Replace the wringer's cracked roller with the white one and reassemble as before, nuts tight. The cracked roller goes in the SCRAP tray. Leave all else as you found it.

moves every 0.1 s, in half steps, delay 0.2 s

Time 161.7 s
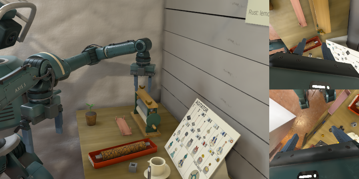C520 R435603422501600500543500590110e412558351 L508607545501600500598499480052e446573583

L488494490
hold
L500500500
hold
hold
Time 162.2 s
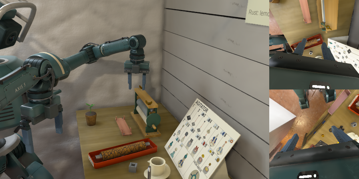C520 R435603422501600500543500590110e412558351 L504605543500600500599500483052e445572583

hold
hold
hold
hold
hold
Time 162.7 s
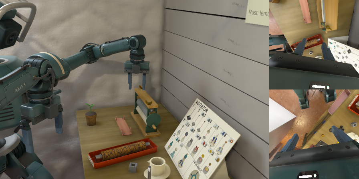C520 R435603422501600500543500590110e412558351 L504605543500600500599500483052e445572583

hold
hold
hold
hold
hold
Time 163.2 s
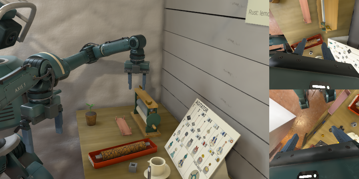C520 R435603422501600500543500590110e412558351 L504605543500600500599500483052e445572583

done
